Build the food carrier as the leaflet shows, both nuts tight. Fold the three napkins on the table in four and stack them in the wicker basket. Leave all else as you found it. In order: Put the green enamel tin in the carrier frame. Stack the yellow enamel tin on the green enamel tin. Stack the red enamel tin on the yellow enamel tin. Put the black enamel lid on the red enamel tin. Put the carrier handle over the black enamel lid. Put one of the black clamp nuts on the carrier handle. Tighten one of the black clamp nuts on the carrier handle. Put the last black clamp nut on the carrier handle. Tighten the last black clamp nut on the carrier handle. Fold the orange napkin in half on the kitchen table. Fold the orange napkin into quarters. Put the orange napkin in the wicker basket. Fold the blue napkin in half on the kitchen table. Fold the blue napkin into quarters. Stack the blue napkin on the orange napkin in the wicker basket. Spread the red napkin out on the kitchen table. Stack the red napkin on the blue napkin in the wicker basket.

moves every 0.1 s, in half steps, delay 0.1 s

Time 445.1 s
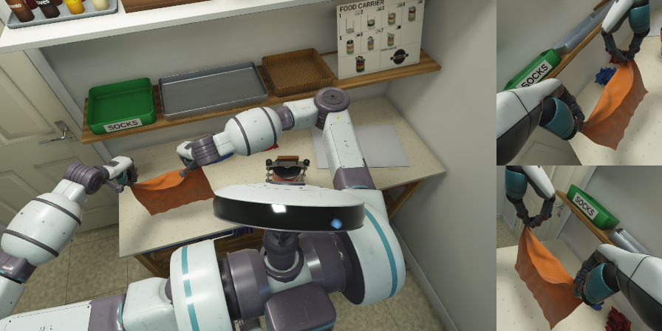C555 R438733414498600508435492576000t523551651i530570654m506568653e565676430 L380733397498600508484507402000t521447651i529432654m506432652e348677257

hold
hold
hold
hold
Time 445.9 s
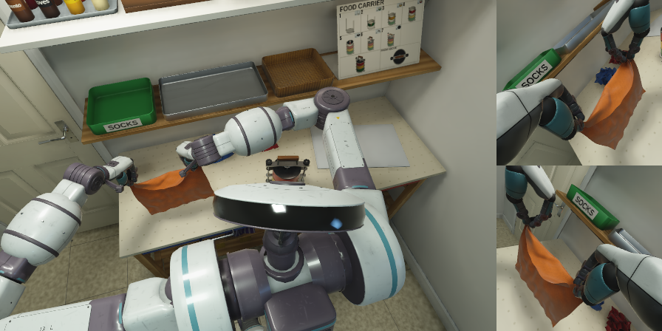C555 R438733414498600508435492576000t523551651i530570654m506568653e565676430 L380733397498600508484507402000t521447651i529432654m506432652e348677257

hold
B499500500
B491500500
B477500500
B462500500
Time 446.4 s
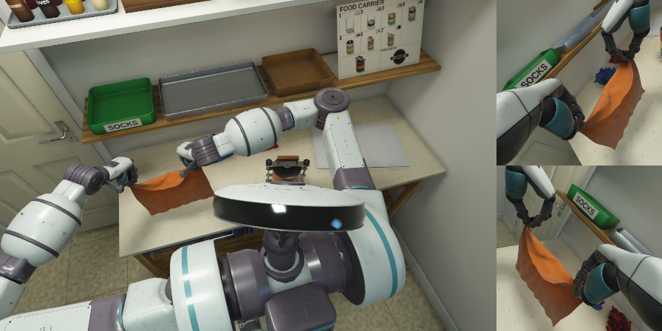C555 R438734413498600508435493576000t523551651i530570654m506568653e566676429 L381734396498600507484507402000t521447651i529432654m506432652e348677256

B451500500
B443500500
B439500500
B441500500
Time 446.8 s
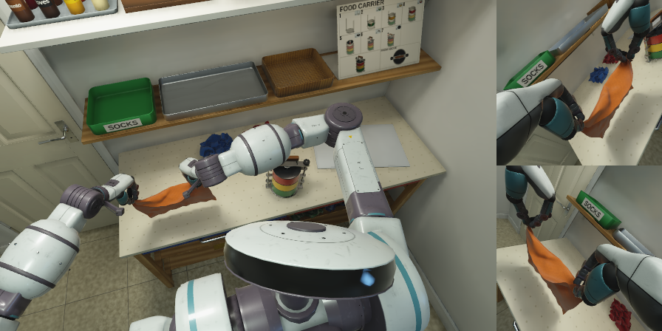C555 R445733391498600508435492576000t523551651i530570654m506568653e571676411 L387733374497600508484507402000t521447651i529432654m506432652e354677238

B448500500
B459500500
B472500500
B487500500
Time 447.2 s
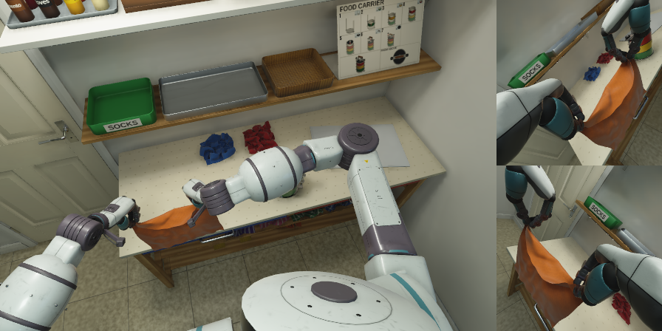C555 R450733370498600509435492575000t523551651i530570654m506568653e577676389 L393733354497600509484508402000t521447651i529432654m506432652e360677216

hold
hold
hold
hold
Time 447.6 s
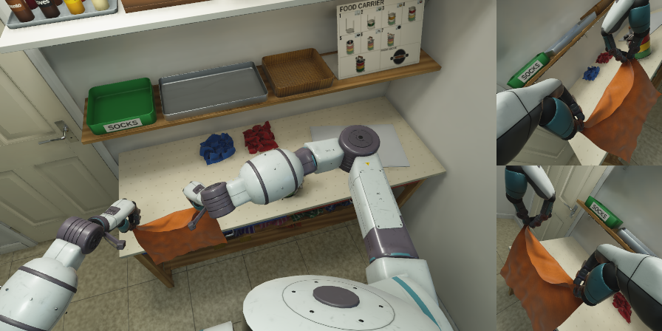C555 R450734370498600508435493576000t523551651i530570654m506568653e578676386 L393734354498600508484507402000t521446651i529432654m506432652e361677213

hold
hold
hold
hold
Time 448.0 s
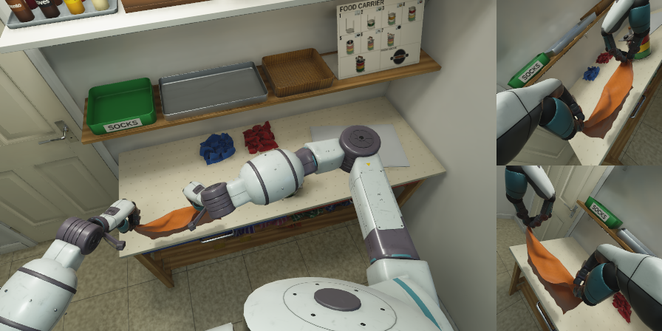C555 R451733369498600508435492575000t523551651i530570654m506568653e578676386 L393733353497600508484508402000t521446651i529432654m506432652e361677213

hold
hold
hold
hold
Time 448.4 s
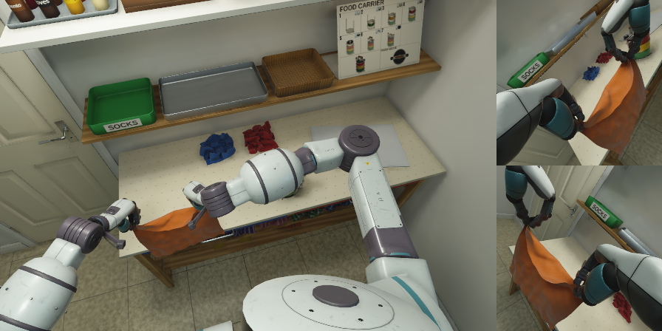C555 R451733370498600508435493576000t523551651i530570654m506568653e578676386 L393733353498600508484507402000t521446651i529432654m506432652e361677213

hold
hold
hold
hold
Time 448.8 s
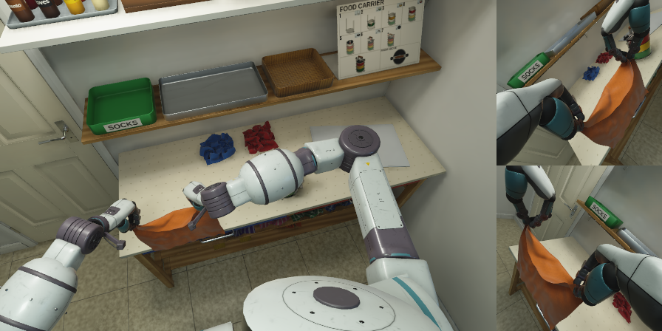C555 R451733369498600508435492576000t523551651i530570654m506568653e578676386 L393733353498600508484507402000t521446651i529432654m506432652e361677213

hold
hold
hold
hold
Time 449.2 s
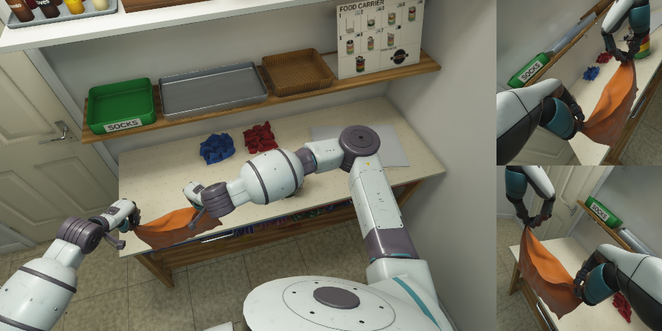C555 R451733369498600508435492576000t523551651i530570654m506568653e578676386 L393733353497600508484507402000t521446651i529432654m506432652e361677213

hold
hold
hold
hold
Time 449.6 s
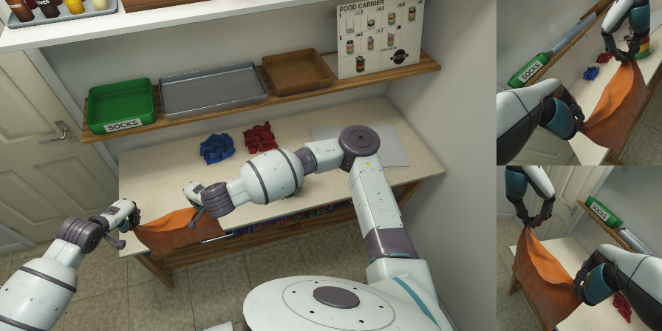C555 R451733369498600508435492576000t523551651i530570654m506568653e578676386 L393733353498600508484507402000t521446651i529432654m506432652e361677213

hold
hold
hold
hold
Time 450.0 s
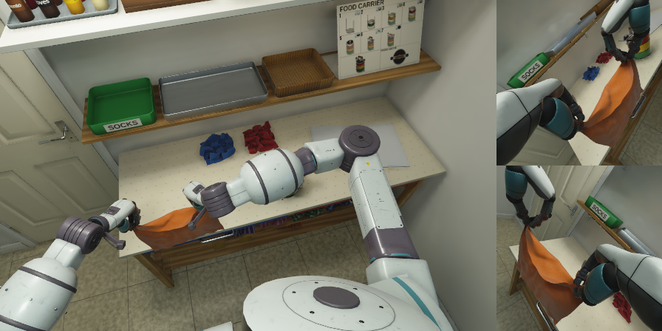C555 R451733369498600508435492576000t523551651i530570654m506568653e578676386 L393733353498600508484507402000t521446651i529432654m506432652e361677213

hold
hold
hold
hold
